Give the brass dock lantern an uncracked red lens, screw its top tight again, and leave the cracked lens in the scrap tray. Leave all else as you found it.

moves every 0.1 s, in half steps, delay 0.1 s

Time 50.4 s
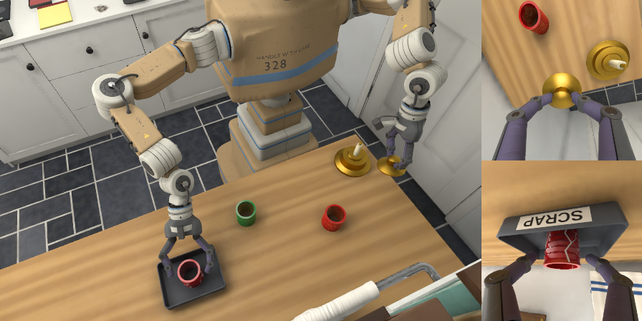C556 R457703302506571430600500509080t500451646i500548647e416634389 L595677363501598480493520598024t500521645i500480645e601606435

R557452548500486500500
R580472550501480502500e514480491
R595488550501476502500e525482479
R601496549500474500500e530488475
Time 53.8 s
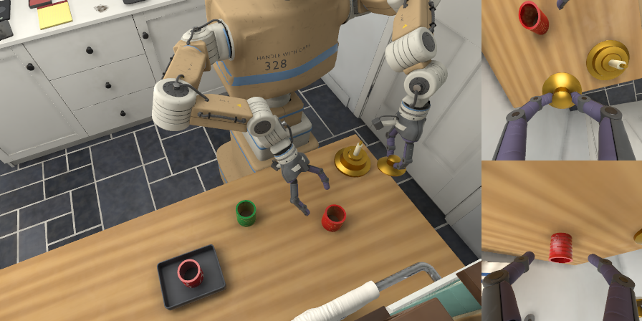C556 R545700347553571454565500576085t500449646i500550647e458626372 L595677363501598479493521598024t500521645i500480645e601606435

R539522466499502498500t500500501i500497500
R536516469t500496500
R531510476t500504500i500494500
R518504487t500511500i500489500
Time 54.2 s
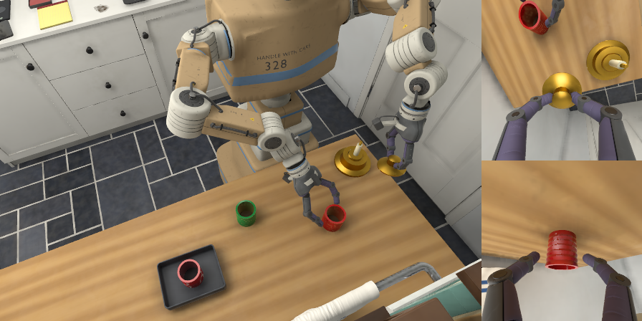C556 R553705339553571454566500576070t500456646i500542647e465631371 L595677363501598480493520598024t500521645i500480645e601606435

Rt500508500i500493500
Rt500510498i500484497
Rt500522494i500468490
Rt500533488i500452478
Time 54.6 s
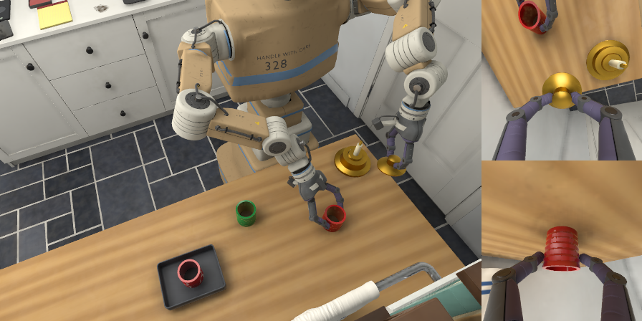C556 R556706337553571454566500575055t500464646i500535647e467632371 L595677363501598480493521598024t500521645i500480645e601606435

Rt500534488i500453478
Ri500453479
Rt500531490i500456481
R502492504t500528492i500459484
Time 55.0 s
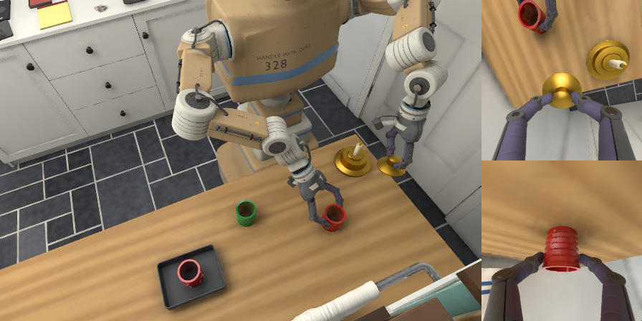C556 R556706337554571454566500575051t500466645i500533646e467632371 L595677363501598480493520598024t500521645i500480645e601606435

R501472502500498500500t500527492i500460485
R502446504t500526493i500461486e496466506
R501420506500498500500i500462486e497450508
R506404513500496500500e497442512
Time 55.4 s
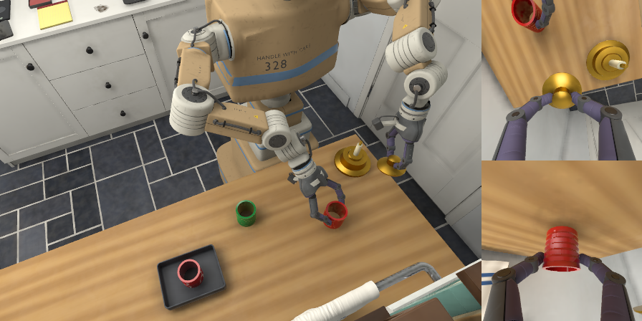C556 R556699338554570454565500576051t500466645i500533646e466629371 L595677363501598480493520598024t500521645i500480645e601606435

R516404534500490500500
R529420555501486502500
R540436574501484502500t500525493i500463487
R544454587500482500500
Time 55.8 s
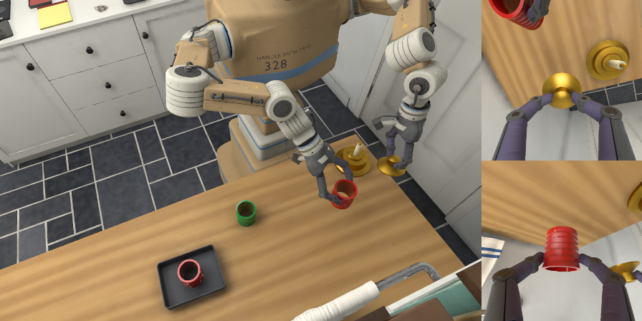C556 R560681346557571458559500581051t500466645i500533646e466617374 L595677363501598480493520598024t500521645i500480645e601606435

R547468593500480500500
R546476591500480500500
R548482595500480500500e545480514
R549488596500476500500e547482515
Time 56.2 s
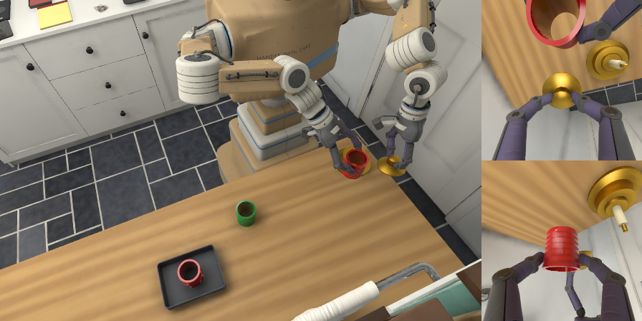C556 R569675365563571467547500588051t500466645i500533646e473611377 L595677363501598480493520598024t500521645i500480645e601606435

R547494593500476500500
R545496589500476500500
R536500574500482500500
R525500552500488500500
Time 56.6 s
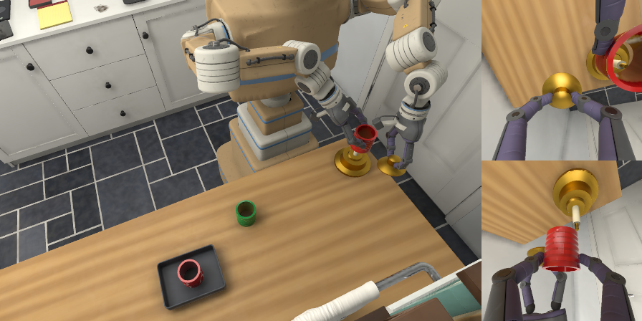C556 R579674385567571478531500595051t500466645i500533646e483608380 L595677363501598480493520598024t500521645i500480645e601606435

R513498527
R503496510500496500500
R499496503
hold
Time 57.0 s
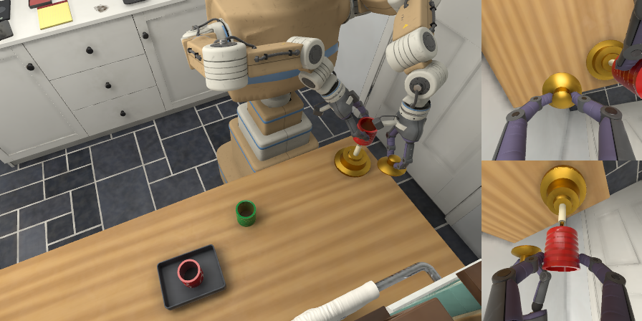C556 R582674390568571481527500596051t500466645i500533646e487608381 L595677363501598479493521598024t500521645i500480645e601606435

hold
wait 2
R498524501
R500552500
R500572500
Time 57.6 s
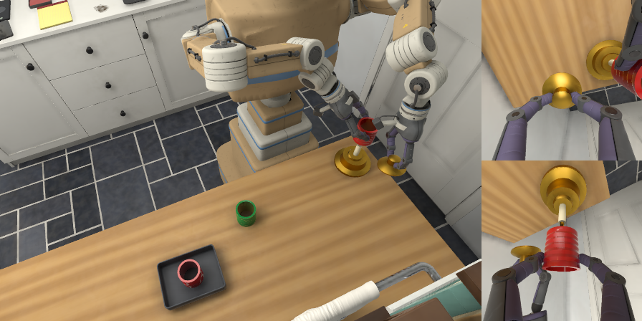C556 R582676389568571481527500596051t500466645i500533646e487609381 L595677363501598479493521598024t500521645i500480645e601606435

R499576503e513552485
R499560503
R499542503
R499528503
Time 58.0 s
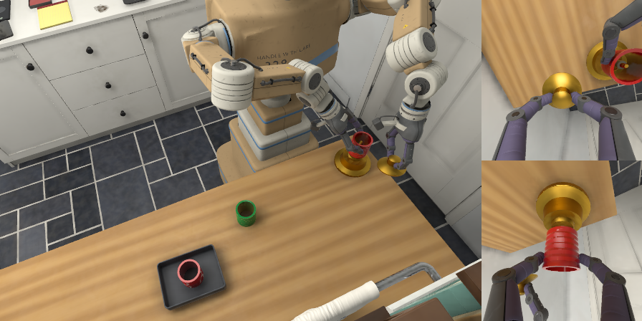C556 R582692389568571481527500596051t500466645i500533646e490619378 L595677363501598480493520598024t500521645i500480645e601606435

R499520503
R498510501
hold
R499498503
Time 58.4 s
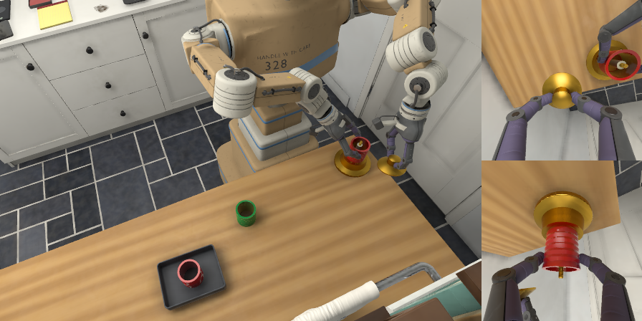C556 R582696389568571481527500596051t500466645i500533646e491623377 L595677363501598479493521598024t500521645i500480645e601606435

hold
Rt500519496i500472492
R499498503500502500500t500506499i500490498
Rt500499500i500501500
R501498502500500500500t500497500i500503500
R501500502t500496500i500505500 L499496507
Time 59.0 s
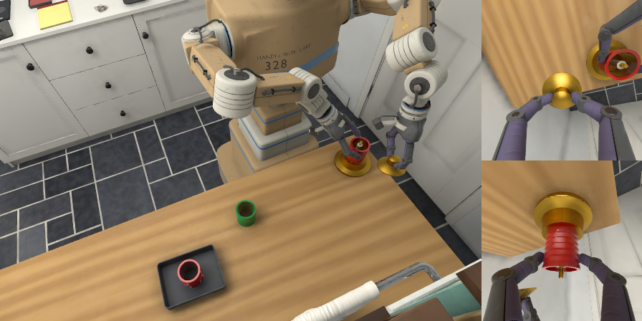C556 R582696389568571480528500596054t500464646i500534646e491623377 L595677363501598480493521598024t500521645i500480645e601606435

R499516503t500483500i500517500 L491496522504500500500
R499530503t500483500i500518500 L482496540511500499500
R499540503t500488500i500513500 L471496560518500500500
R497544504i500505500e505534496 L464498577522500500500
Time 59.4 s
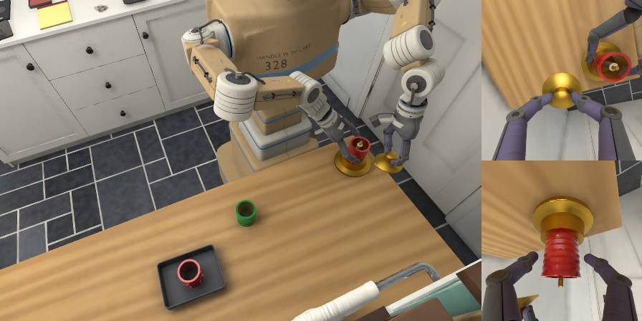C556 R582700389568571481528500596082t500450646i500548647e491626377 L593677367501599483493517598024t500521645i500480645e601605436

R500540504 L462504583522500500500
R499534503t500510500i500494500 L465512579518500500500
R498520501500502500500t500515500i500488500 L472514567512500501500
R498506501i500488500 L481514549e522494505
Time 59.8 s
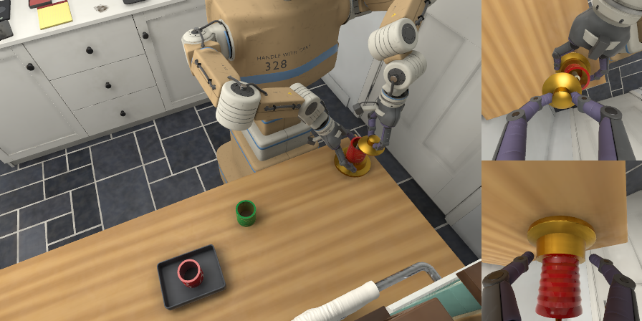C556 R582709390568571481527500596088t500448646i500552647e492633376 L585678383501600497494503600024t500521645i500480645e603602438

Rt500499500i500497500 L490506525
Rt500513499i500477498 L494500512
Rt500528495i500458490
Rt500537492i500450484
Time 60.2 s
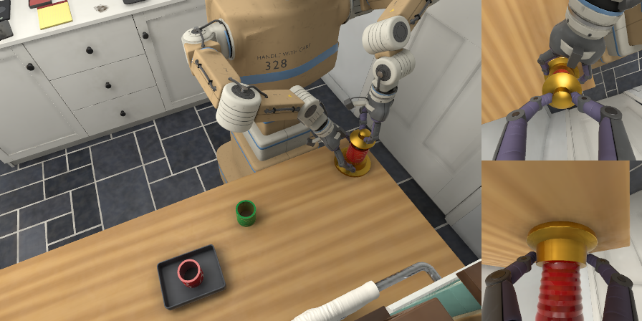C556 R582710389568571480528500596076t500453646i500545647e493634376 L583680389500600499493501600024t500521645i500480645e606600439

Rt500536492
Rt500540490i500447481
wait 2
L499500503
L501504502
L500506500
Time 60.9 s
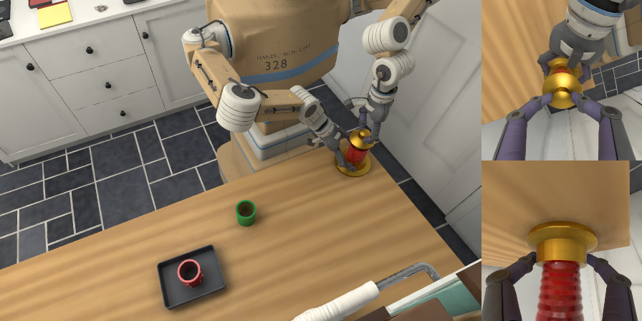C556 R582710389568571480529500596073t500455646i500544647e493634376 L583681389500600500493501600024t500521645i500480645e606601439

L499506503
L499508503
L499508503
L499506503
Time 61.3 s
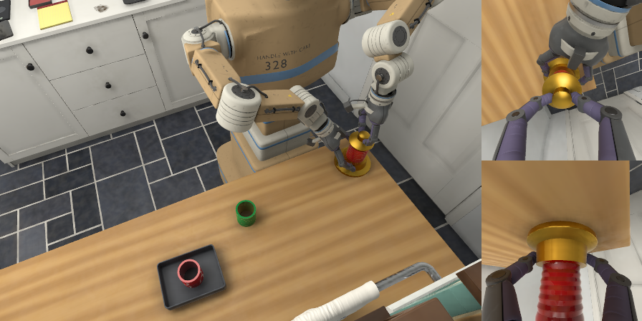C556 R582710389568571480529500596073t500455646i500544647e493634376 L583683389500600500493500600024t500521645i500480645e607602438

L499506503
L500506504
hold
L499496503
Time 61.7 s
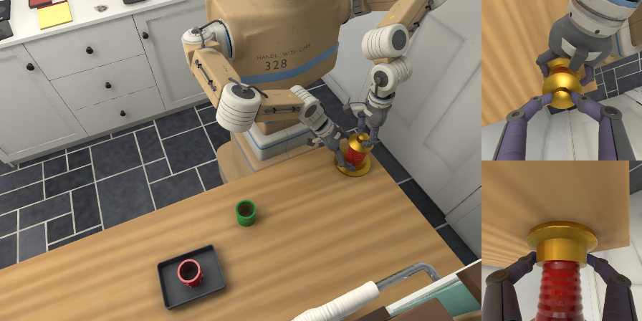C556 R582710389568571480528500596073t500455646i500544647e493634376 L583684389500600499493501600024t500521645i500480645e607603438

hold
hold
hold
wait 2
L499498503500546500500t500471486i500542474
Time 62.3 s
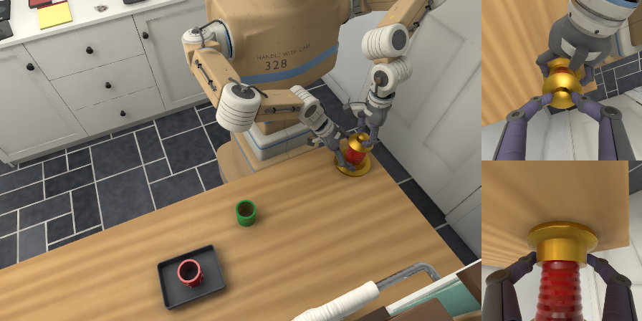C556 R582710389568571480528500596073t500455646i500544647e493634376 L583684389500600500493500600024t500521645i500480645e607603438

L499498503499594498500t500474488i500539477
L500498504499612498500t500476490i500537480
L500498504502614499500t500477490i500535481e486480511
L500498504502614499500t500478491i500534482
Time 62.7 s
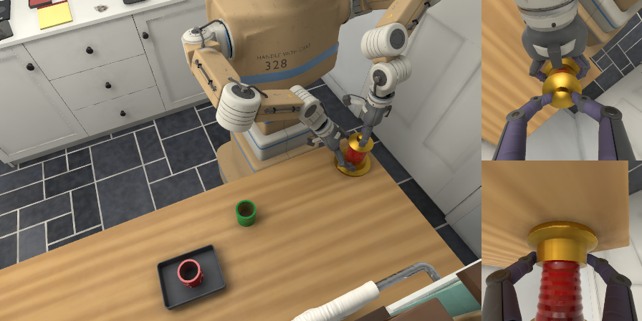C556 R582710389568571480528500596073t500455646i500544647e493634376 L582684389501600499545501589024t500521645i500480645e606600439

L502498504500614500500i500534483
L502498504500612500500t500479491i500533483
L503498505502614499500t500479492i500533484
L503498505502614499500t500480492e494498501
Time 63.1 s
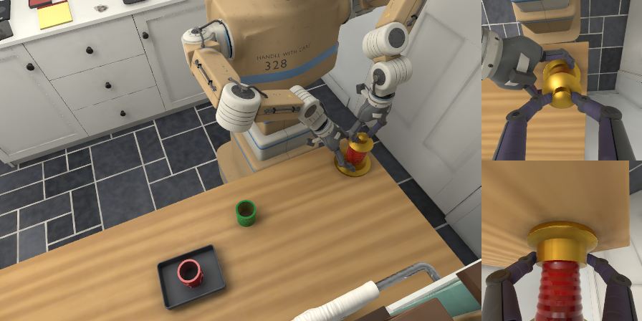C556 R581710389568571480528500596073t500455646i500544647e493634376 L582684389500600499599500516025t500521645i500480645e603596442

L503498505500614500500e501504497
L504498505500614500500i500532484
L504498505499614498500e498504496
L504498505499614498500i500531485e501506493
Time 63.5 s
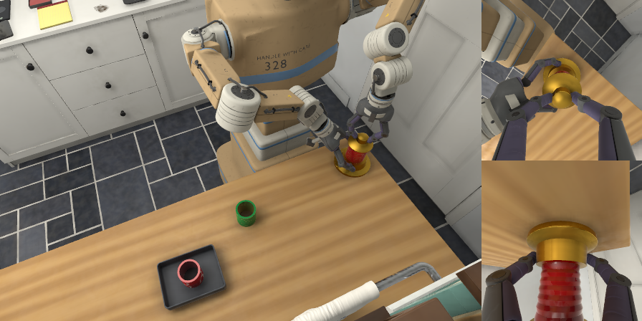C556 R581710389568571480528500596073t500455646i500544647e492634376 L582684389500600499584500445025t500521645i500480645e602595442

L506498504502612499500t500480492e502506495
L506498504502614499500e498504496
L506498504499614498500e498506496
L506498504499616498500
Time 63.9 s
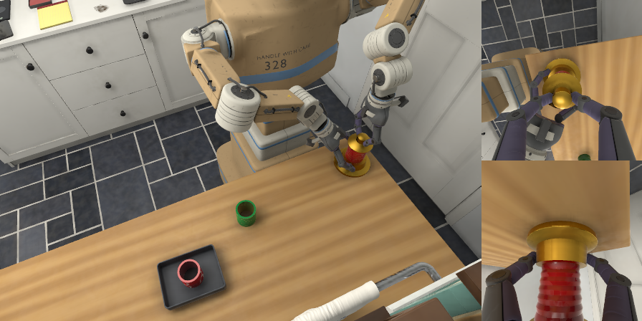C556 R581710389568571480528500596073t500455646i500544647e492634376 L582684389500600500516500401025t500521645i500480645e602595442

L506498504500614500500e498504496
L505498502502614499500e501508493
L505498502500614500500i500529486e501508493
L504498503499612498500e498504496
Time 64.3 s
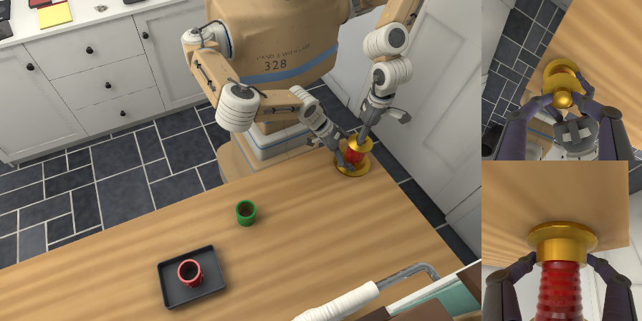C556 R581710389568571480528500596073t500455646i500544647e492634376 L582684389500600500437500423025t500522645i500481645e602596442

L503498501499614498500e498506496
L503498501500612500500t500481492
L503498501500612500500e495502498
L501498502499612498500e497506495
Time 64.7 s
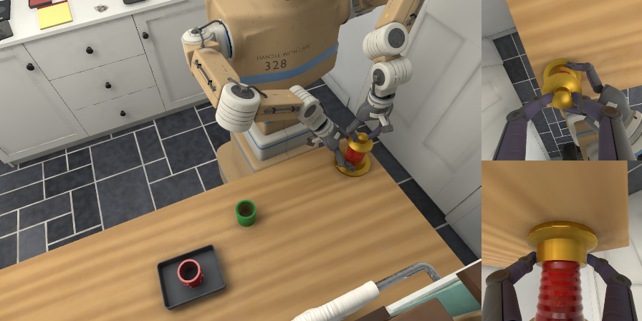C556 R581710389568571480528500596073t500455646i500544647e493634376 L583684389500600500400500495025t500522645i500481645e602595442

L501500502499606498500t500485495i500522491
L501500502500570500500t500495499i500508498
L501498502502528499500t500501500i500499500
Lt500503500i500497500
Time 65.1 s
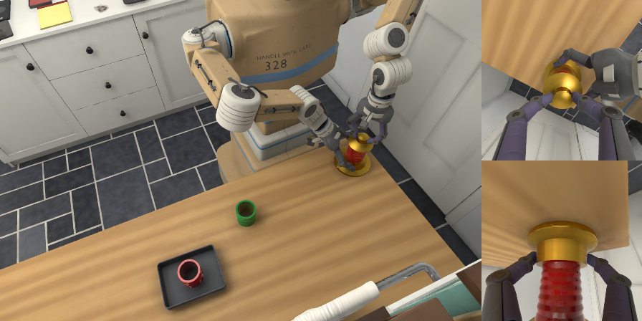C556 R582710389568571480528500596073t500455646i500544647e493634376 L583684389500600499421501562026t500523646i500480646e601595442

Lt500503500i500497500
Lt500502500
L499498503498500501500
Li500497500
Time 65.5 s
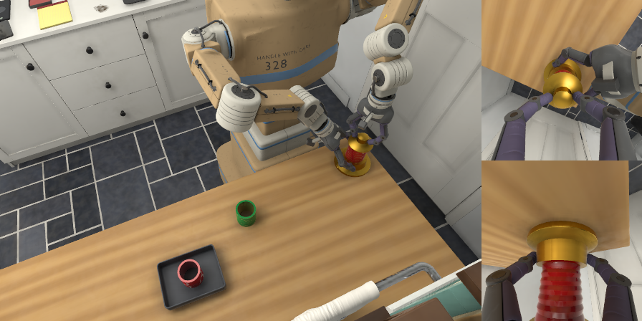C556 R582710389568571480528500596073t500455646i500544647e493634376 L583685388501600500422501562032t500526646i500477646e601595442

Lt500501500
L499498503500492500500i500497500
L499498503500454500500
L499498503500412500500i500498501
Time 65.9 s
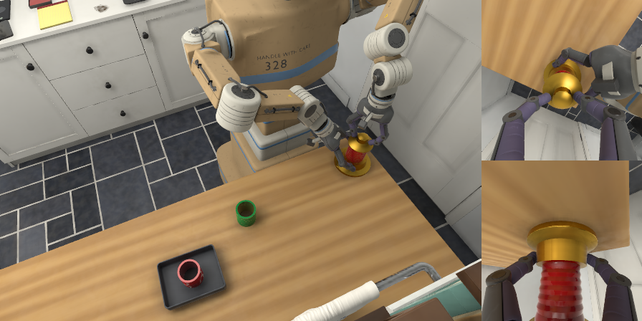C556 R582710389568571480528500596073t500455646i500544647e493634376 L583685388500600499421501561036t500527646i500475646e601595442

L500498504500392500500
L500496504500386500500
L499496503498386501500
L499498503497386499500
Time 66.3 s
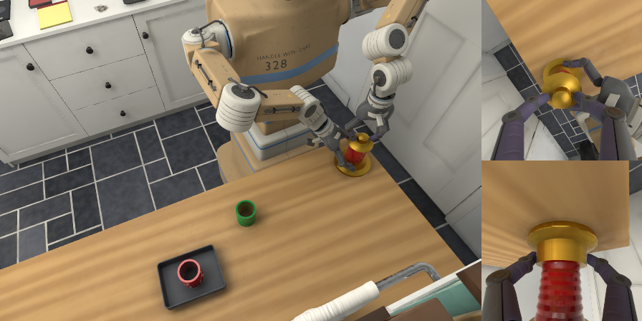C556 R582710389568571480528500596073t500455646i500544647e493634376 L583685389500600500400500493038t500527646i500473647e604598440

L500498504499388498500
L498498505500386500500
L499498503500386500500e500514491
L499498503500384500500e496504497
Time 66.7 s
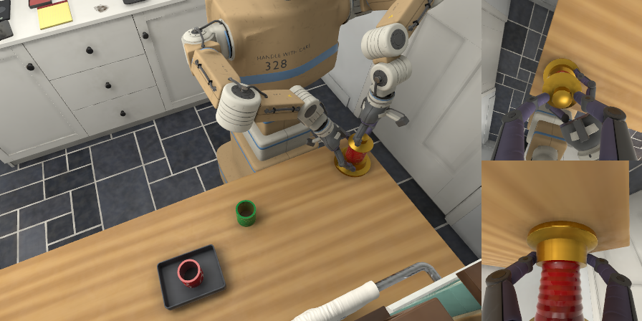C556 R582710389568571480528500596073t500455646i500544647e493634376 L583684389501600499438500421038t500527646i500473647e607602438

L497496504500388500500e496500500
L500496504498388501500e499502498
L499498503498388501500e499502498
L499498503500388500500e496504497
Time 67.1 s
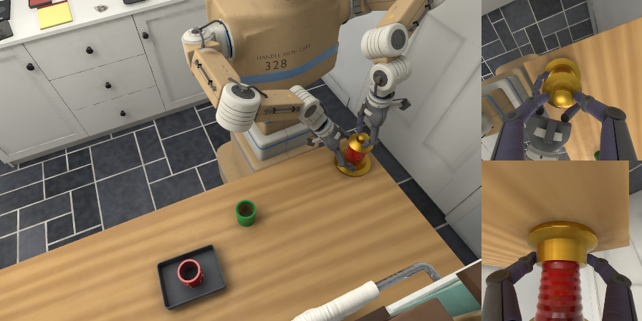C556 R582710389568571480528500596073t500455646i500544647e493634376 L583684389501600499518499402038t500527646i500473647e607602438

L499498503500386500500e496506495
L499498503498386501500e497506495
L502498504498384501500e499502498
L500498504500388500500e498500501
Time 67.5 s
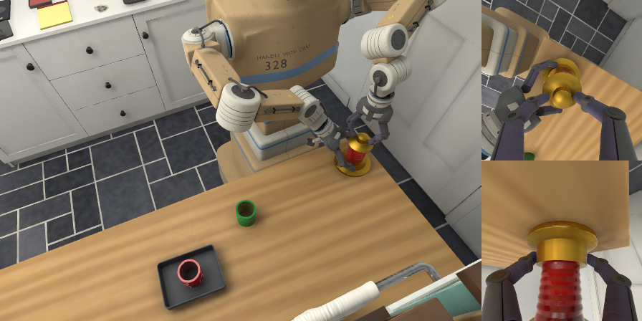C556 R582710389568571480528500596073t500455646i500544647e493634376 L582684389501600499585499448038t500527646i500473647e607603438

L499498503500388500500e495502498
L498498501498386501500e496504497
L499498503498386501500e499502498
L502496504498388501500e499502498
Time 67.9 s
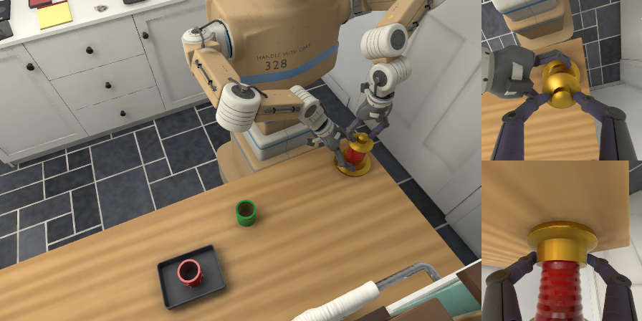C556 R582710389568571480528500596073t500455646i500544647e493634376 L582684389501600499596499528038t500527646i500473647e607602438

L501496502498384501500e499502498
L499498503498386501500t500496500i500505500e498504496
L499498503501386502500e498506496
L499498503501394502500t500496501i500505500e498508496
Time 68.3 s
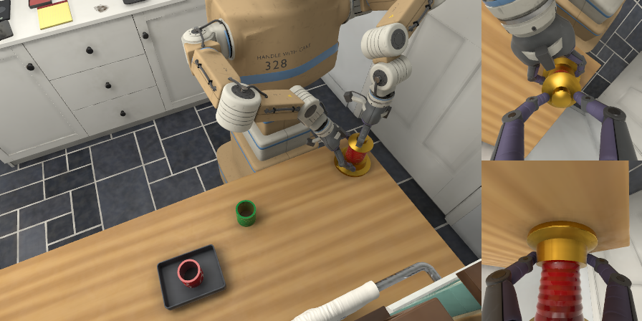C556 R582710389568571480528500596073t500455646i500544647e493634376 L583684389501600499543500590037t500527646i500473647e607602438

L499498503500432500500t500500501i500501499
L499498503499484498500t500493498i500513496
L500498504500544500500t500483493i500526489
L500498504500590500500t500477490i500534484
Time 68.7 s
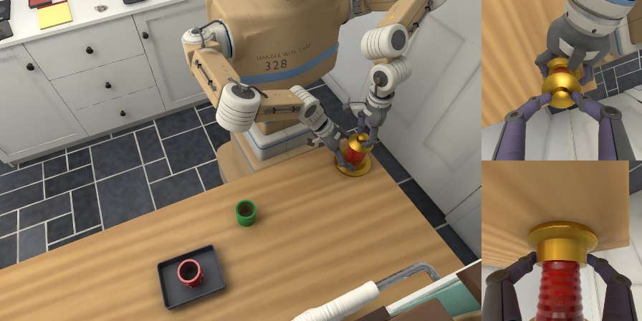C556 R582710389568571480528500596073t500455646i500544647e493634376 L582684389501600500496500600029t500523646i500477646e607603438

L500498504500608500500t500480491i500532485
L500496504500616500500t500480492i500533485
L500496504502616499500i500532486
L499496503502614499500t500481492i500531486
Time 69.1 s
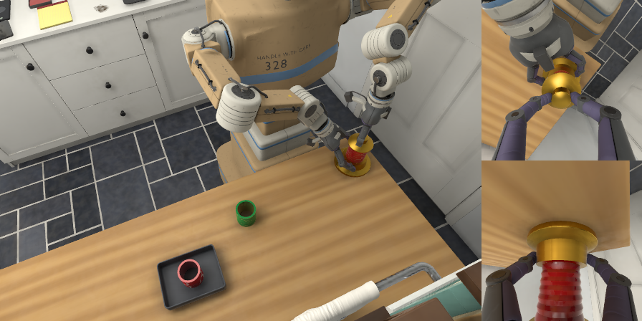C556 R582710389568571480528500596073t500455646i500544647e493634376 L583685389500600499563500577025t500520645i500479646e606600439

L498496505500616500500e482480509
L498496505500616500500t500482492i500529487
L498496505502612499500t500482493i500528488e488494503
L498496505502614499500t500483493i500527488
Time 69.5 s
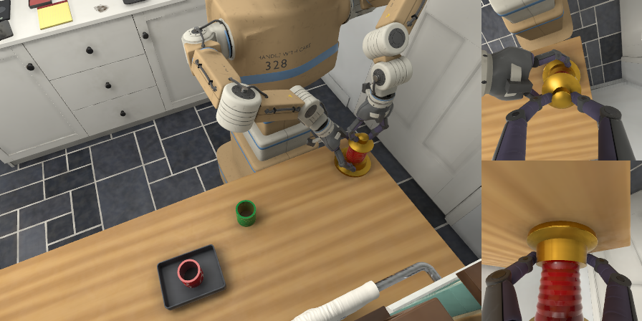C556 R582710389568571480528500596073t500455646i500544647e493633376 L583685389500600499600500504025t500521645i500479646e603596442

L498498505500612500500t500482493e496500500
L498498505500614500500i500526489e498504496
L500496504500616500500t500482493e502508495
L500498504502616499500e499508494
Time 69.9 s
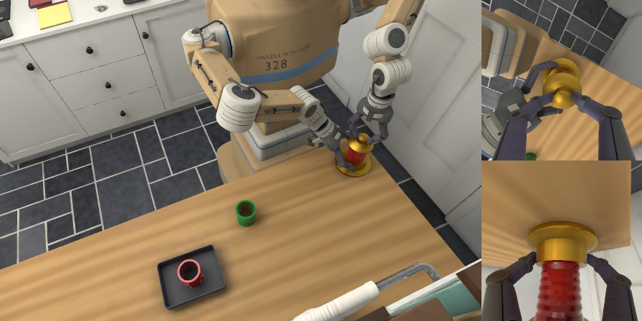C556 R582710389568571480529500596073t500455646i500544647e493634376 L583685389500600499570499429025t500522645i500480646e602595442

L498498505502614499500
L498498505499612498500i500524490e496502497
L498498505500614500500e503506496
L500498504502614499500e502508495
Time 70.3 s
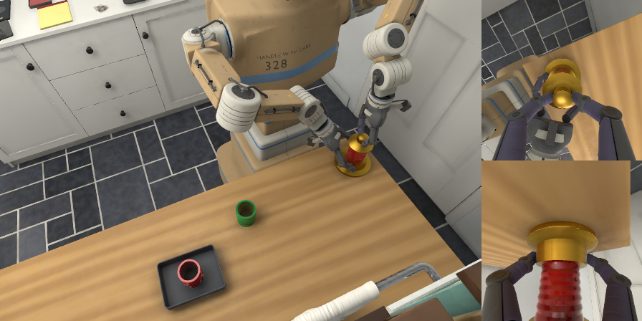C556 R582710389568571480528500596073t500455646i500544647e493634376 L583685389501600499494499400025t500522646i500481646e602595442

L498498505502614499500e497506495
L498498505500616500500e498504496
L498498505500612500500e498504496
L498498505502616499500t500483494e496504495
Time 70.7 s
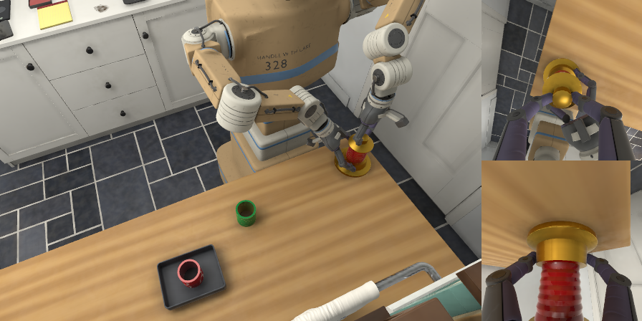C556 R582710389568571480528500596073t500455646i500544647e493634376 L583685389501600499422500437025t500522645i500480646e603595442

L496498506502614499500e496504495
L496498506502616499500e496504497
L499498507502614499500t500484494i500524490
L499498507502606499500t500489496i500518493
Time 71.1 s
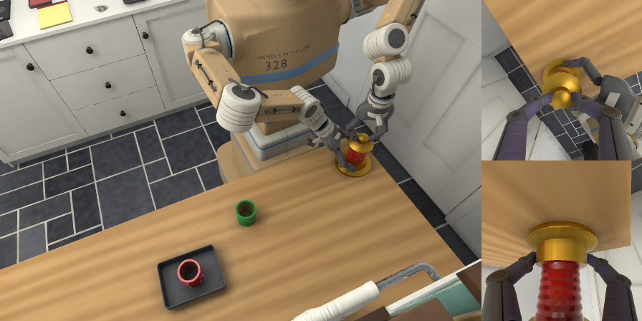C556 R582710389568571480528500596073t500455646i500544647e493634376 L583685388501600499401501517025t500521645i500479646e602595442

L499498507500568500500t500496499i500507498
L499498507500526500500t500501500i500499500
Lt500504500i500498500
Lt500505500i500497500
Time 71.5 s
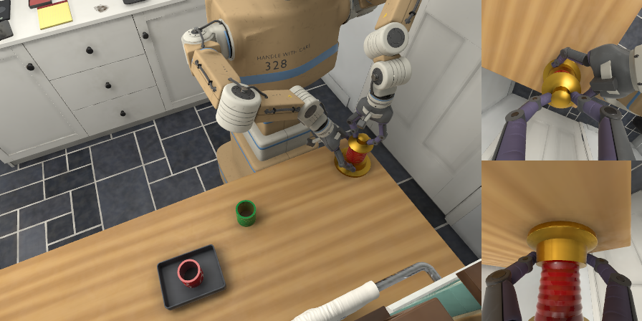C556 R582710389568571480529500596073t500455646i500544647e493634376 L582685389501600499423501564028t500521646i500477647e600593443

hold
hold
L501498502500454500500i500499500
L501498502500406500500t500501500i500499500
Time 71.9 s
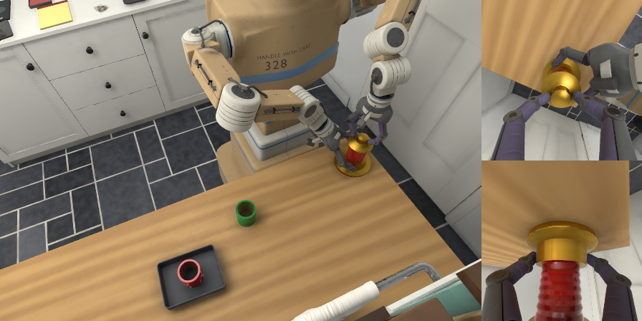C556 R582710389568571480528500596073t500455646i500544647e492634376 L582685389501600499423501563035t500526646i500475647e600593443

L501498502498388501500i500499500
L501496502498386501500i500499500
L501496502500386500500
L499498503500388500500
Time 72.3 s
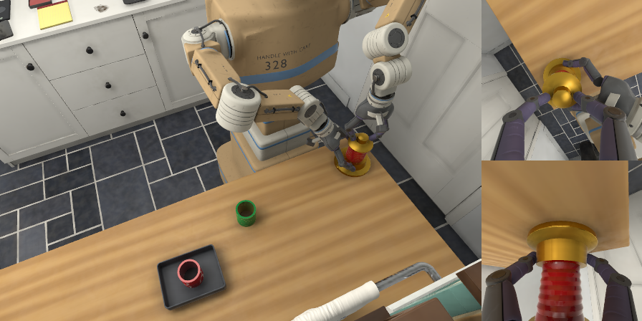C556 R582710389568571480528500596073t500455646i500544647e493634376 L583685389500600499401500483037t500527646i500473647e604598441

L499498503498386501500
L499498503498388501500
L501498502500388500500
L501498502500386500500e498518487
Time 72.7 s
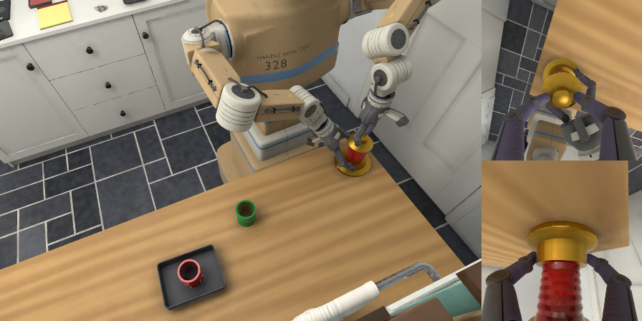C556 R582710389568571480528500596073t500455646i500544647e493634376 L583685389500600499438499422037t500527646i500473647e607601439

L499498503500384500500e496506495
L499498503500386500500e495502498
L499498503500388500500e495502498
L499498503500386500500e496504497
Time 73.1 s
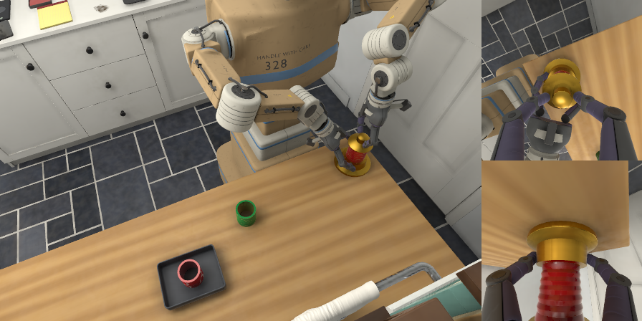C556 R582710389568571480528500596073t500455646i500544647e493634376 L583685389500600499516499401037t500527646i500473647e607603438

L499498503500386500500e497502499
L499498503498386501500e499502498
L499496503498384501500e499502498
L501496502500384500500e496504497
